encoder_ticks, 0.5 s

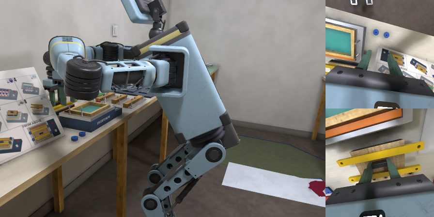R joints 122 -8 -97 52 -84 86 -107, 579 70 874, -1 0 -100, 23 97 0, 39. L joints 119 59 -76 122 96 -101 50, 431 266 954, 1 0 -100, 23 97 0, 46. Torso joints 364. Base. Camera -10 1227 1250, 7 -95 -29, -99 -9 6
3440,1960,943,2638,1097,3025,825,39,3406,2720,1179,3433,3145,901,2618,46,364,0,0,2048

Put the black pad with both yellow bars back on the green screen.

3511,1992,986,2736,1132,3082,894,29,3406,2720,1179,3433,3145,901,2619,46,364,0,0,2048
